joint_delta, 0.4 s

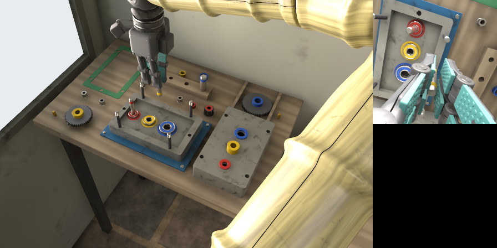R joints 125 34 57 107 -65 -72 -14, 702 -101 136, 0 0 -100, 96 -26 0, 11. Torso joints 536. Camera 116 -295 707, 62 12 -77, 20 -98 0

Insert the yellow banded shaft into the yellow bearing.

R503498495562488528556489
